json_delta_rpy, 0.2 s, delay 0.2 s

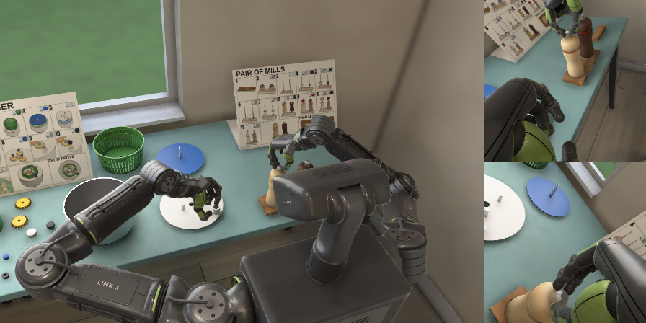R 510 -153 187, -1 -1 -100, 91 42 -1, 14, tips 15 32 123, 24 59 125, 7 62 125, -9 40 59, -21 39 54. L 371 104 218, -28 -28 -92, -71 70 0, 14, tips 18 -26 107, 17 -68 108, 6 -44 74, -10 -40 66, -22 -39 59. Base. Camera -336 341 1079, 68 -29 -67, -34 -94 6

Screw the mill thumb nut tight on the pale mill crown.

{"right": {"position": {"x": 0.4, "y": -0.2, "z": 0.1}, "rotation": {"roll": -0.1, "pitch": -0.1, "yaw": 24.2}, "grip": 0.10, "thumb": {"thumb_x": 0.0, "thumb_y": 2.1, "thumb_z": 1.1}, "index": {"index_x": 0.1, "index_y": 2.5, "index_z": 1.1}, "middle": {"middle_x": 0.0, "middle_y": -4.1, "middle_z": 0.3}, "ring": {"ring_x": -0.9, "ring_y": -0.5, "ring_z": 7.7}, "little": {"little_x": -0.2, "little_y": 0.0, "little_z": 5.9}}, "left": {"position": {"x": 0.3, "y": 0.2, "z": -0.1}}}
